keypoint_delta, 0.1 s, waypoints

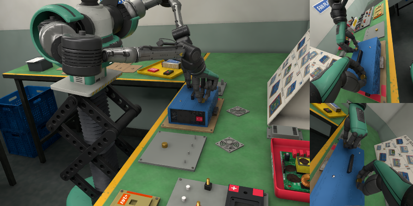R 139 398 908, 0 100 0, 64 0 77, 9, tips 16 34 124, 24 57 126, 6 58 125, -10 43 56, -22 42 51. L 111 401 1067, 2 100 0, -27 0 96, 9, tips 15 -35 124, 24 -58 125, 6 -59 126, -10 -43 56, -22 -42 51. Base. Camera 492, -3 41 91, 100 8 0

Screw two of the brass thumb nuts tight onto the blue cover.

R501500500502500510500500485t502524491i497487495m500489495r501500500l500500500 L500500499509501494490501510t504477491i497513495m499513494r500500500l501501501 B500500500
